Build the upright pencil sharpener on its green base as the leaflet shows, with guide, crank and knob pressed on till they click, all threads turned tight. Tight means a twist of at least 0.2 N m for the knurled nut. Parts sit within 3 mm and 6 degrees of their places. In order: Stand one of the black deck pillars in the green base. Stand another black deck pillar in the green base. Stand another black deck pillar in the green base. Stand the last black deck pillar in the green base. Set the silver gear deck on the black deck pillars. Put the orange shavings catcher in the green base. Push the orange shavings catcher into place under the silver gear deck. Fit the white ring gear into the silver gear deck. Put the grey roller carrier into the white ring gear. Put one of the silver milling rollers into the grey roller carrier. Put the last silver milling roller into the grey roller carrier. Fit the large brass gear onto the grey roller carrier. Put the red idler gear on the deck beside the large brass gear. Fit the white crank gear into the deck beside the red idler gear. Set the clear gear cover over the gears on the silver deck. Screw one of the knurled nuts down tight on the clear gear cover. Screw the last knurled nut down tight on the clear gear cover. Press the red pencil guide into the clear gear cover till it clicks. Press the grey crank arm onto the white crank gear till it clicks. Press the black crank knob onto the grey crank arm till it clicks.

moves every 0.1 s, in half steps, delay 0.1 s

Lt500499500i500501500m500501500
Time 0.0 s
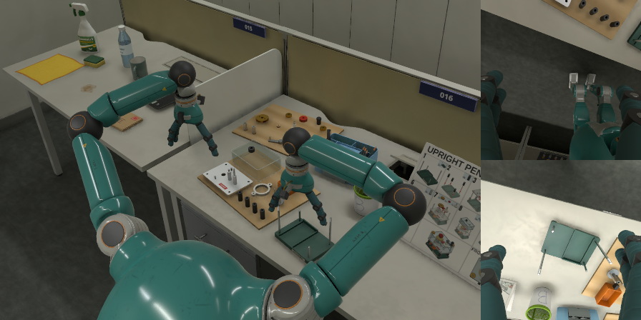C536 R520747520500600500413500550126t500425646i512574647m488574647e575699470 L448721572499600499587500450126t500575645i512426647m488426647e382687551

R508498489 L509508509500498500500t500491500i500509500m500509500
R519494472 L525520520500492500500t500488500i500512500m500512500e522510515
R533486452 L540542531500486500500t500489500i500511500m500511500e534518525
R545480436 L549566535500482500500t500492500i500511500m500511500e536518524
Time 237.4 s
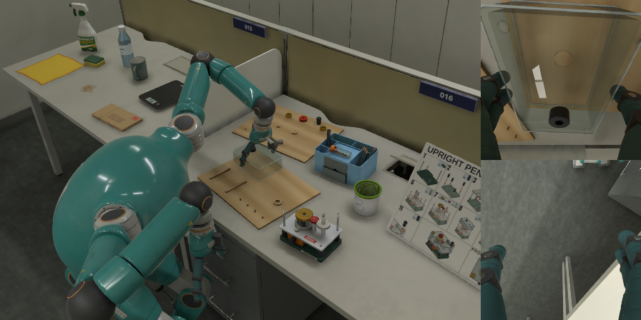C536 R462743468500600500528500596126t500425646i512574647m488574647e412704416 L494784643484597521420500440116t500567646i512435647m488434647e452710682

Lt500498500i500505500m500504500
Lt500497500i500505500m500504500
Lt500497500i500499500m500504500
Lt500501500m500504500
Lt500498501i500504501m500501501
Lt500491502i500510501m500506501
Lt500483502i500514501m500511501
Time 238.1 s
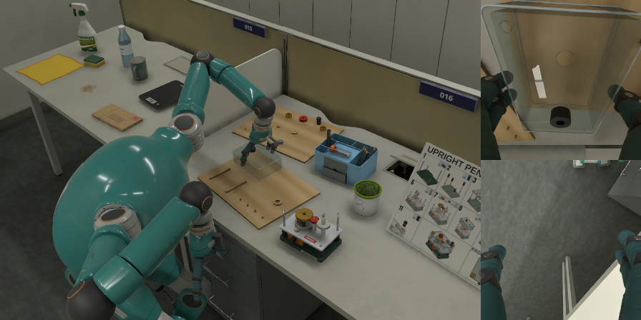C536 R462743468500600500528500596126t500425646i512574647m488574647e412704416 L494784643484597521420500440108t500564646i512439647m488439647e452710682

Lt500483502i500514501m500513501
Lt500482501i500514501m500513501
hold
L500494500
L500484500i500515501
L500472500
L500466500
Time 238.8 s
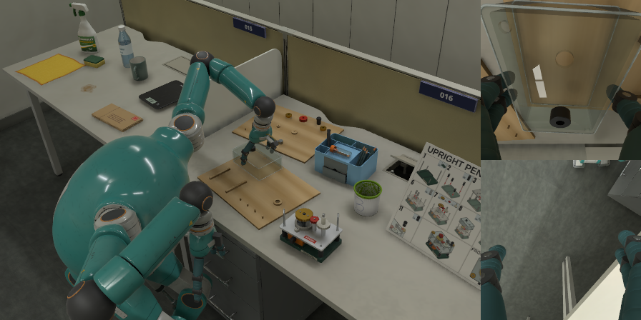C536 R462743468500600500528500596126t500425646i512574647m488574647e412704416 L494783643484597521420500440105t500562646i512441647m488440647e451710682

L500474500
hold
hold
hold
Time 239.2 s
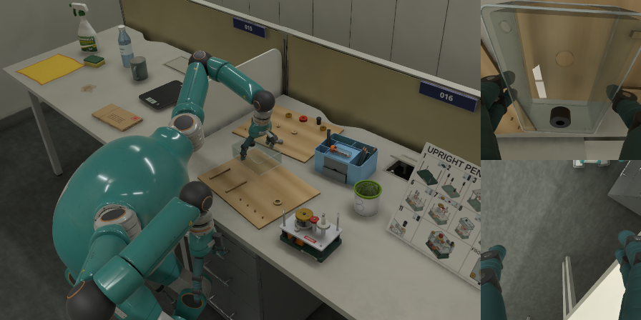C536 R462743468500600500528500596126t500425646i512574647m488574647e412704416 L494778643484597521420500440105t500562646i512441647m488441647e450710682

L509490479
L516480454
L523470432
L528462420
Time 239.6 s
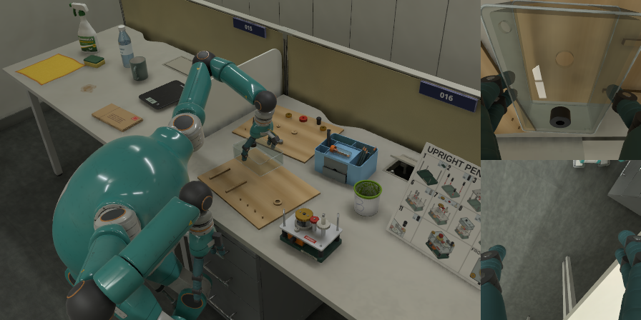C536 R462743468500600500528500596126t500425646i512574647m488574647e412704416 L495777640484597521420500440105t500562646i512441647m488441647e455710681

L529458411
L529458409498500501500
L529456409
L529456411
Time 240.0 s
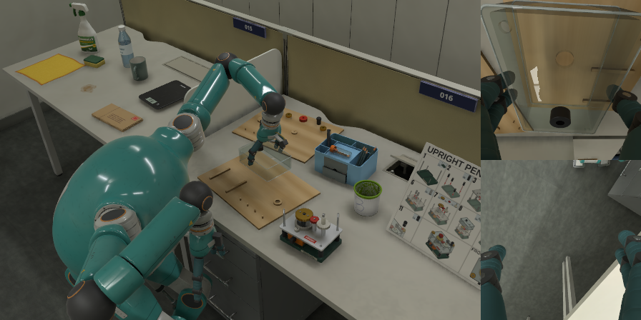C536 R462743468500600500528500596126t500425646i512574647m488574647e412704416 L501769622485597521420500440105t500562646i512441647m488441647e476709674

L531458410e583486433
L531460409
L529460409
L529462409
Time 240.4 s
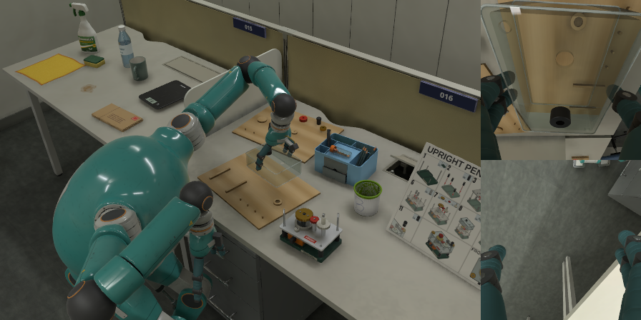C536 R462743468500600500528501596126t500425646i512574647m488574647e412704416 L509758601485597521420500440105t500562646i512441647m488441647e495707659

L531462409
L533464408e546480413
L531466409e535470409
L530470407e525464410
